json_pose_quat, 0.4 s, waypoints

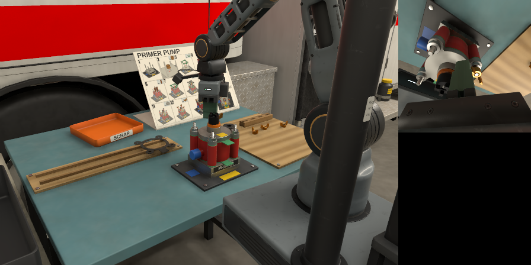R 439 70 144, 0 0 -100, 76 -65 0, 0. Base. Camera -316 539 466, 80 -46 -39, -49 -87 1
{"arm": {"position": [0.439, 0.070, 0.144], "rotation": [0.001, 0.908, 0.418, 0.002], "gripper": 0.000}, "base": [0.000, 0.000, 0.000]}

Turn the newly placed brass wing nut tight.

{"arm": {"position": [0.464, 0.048, 0.144], "rotation": [-0.001, 0.908, 0.418, 0.003]}}
